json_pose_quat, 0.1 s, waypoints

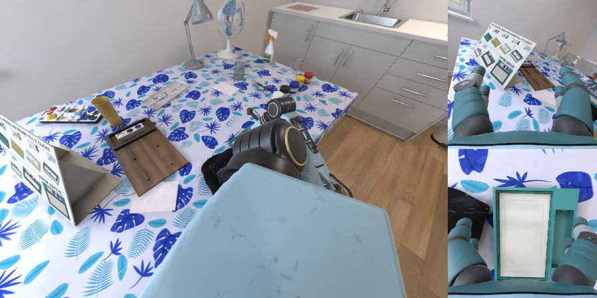R 144 -531 62, 34 -12 -93, -33 -94 0, 112, tips 19 -82 122, 19 82 122, -19 81 122, -19 -83 121. L 440 183 237, 58 -81 -7, -76 -57 32, 112, tips 19 66 131, 19 -66 131, -19 -66 131, -19 66 131. Base. Head -67 52. Camera 80 -68 566, 24 -56 -79, -92 -40 0
{"right": {"position": [0.144, -0.531, 0.062], "rotation": [0.031, 0.969, -0.165, 0.180], "gripper": 0.112, "thumb": [0.019, -0.082, 0.122], "index": [0.019, 0.082, 0.122], "middle": [-0.019, 0.081, 0.122], "ring": [-0.019, -0.083, 0.121]}, "left": {"position": [0.440, 0.183, 0.237], "rotation": [0.407, 0.695, -0.227, 0.547], "gripper": 0.112, "thumb": [0.019, 0.066, 0.131], "index": [0.019, -0.066, 0.131], "middle": [-0.019, -0.066, 0.131], "ring": [-0.019, 0.066, 0.131]}, "base": [0.000, 0.000, 0.000], "head": [-1.163, 0.913]}

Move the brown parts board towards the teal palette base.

{"right": {"position": [0.180, -0.533, 0.074], "rotation": [0.010, 0.983, -0.068, 0.171], "thumb": [0.019, -0.083, 0.121], "index": [0.019, 0.084, 0.120], "middle": [-0.019, 0.084, 0.120], "ring": [-0.019, -0.084, 0.120]}, "left": {"rotation": [0.406, 0.695, -0.227, 0.547]}, "base": [0.000, 0.000, 0.001], "head": [-1.161, 0.913]}
